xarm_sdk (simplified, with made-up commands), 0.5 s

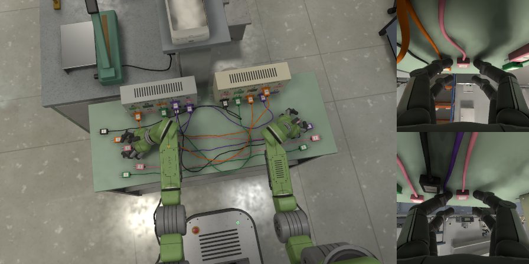R 552 -375 877, 32 -65 -68, 90 44 0, 36, tips 18 -26 146, 18 26 146, -18 26 146, -18 -26 147. L 558 338 877, 2 73 -68, -100 2 0, 36, tips 18 26 146, 18 -26 146, -18 -26 146, -18 26 147. Base. Camera 280 91 2014, 25 -4 -97, -17 -99 0
right.set_servo_cartesian([552.0, -375.4, 876.8, 179.7, 46.8, 115.9])
right.set_gripper_position(244)
right.move_thumb(18.4, -25.9, 146.3)
right.move_index(18.4, 26.3, 146.2)
right.move_middle(-18.4, 26.2, 146.3)
right.move_ring(-18.4, -25.7, 146.6)
left.set_servo_cartesian([557.8, 337.7, 876.9, -180.0, 47.1, -91.3])
left.set_gripper_position(242)
left.move_thumb(18.3, 26.1, 146.5)
left.move_index(18.4, -25.9, 146.3)
left.move_middle(-18.4, -26.1, 146.5)
left.move_ring(-18.4, 26.0, 146.5)
base.move(0.0, 0.0, 0.0)

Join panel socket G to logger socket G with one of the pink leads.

right.set_servo_cartesian([552.1, -375.3, 876.7, 179.7, 46.8, 115.9])
right.set_gripper_position(149)
right.move_thumb(18.4, -18.2, 146.2)
right.move_index(18.4, 19.1, 146.2)
right.move_middle(-18.4, 18.8, 146.3)
right.move_ring(-18.4, -16.4, 146.5)
left.set_servo_cartesian([557.7, 337.8, 876.4, -180.1, 47.1, -91.4])
left.set_gripper_position(132)
left.move_thumb(18.3, 16.3, 146.4)
left.move_index(18.4, -19.3, 146.4)
left.move_middle(-18.4, -16.9, 146.4)
left.move_ring(-18.4, 16.7, 146.5)
base.move(0.2, 0.0, 0.0)
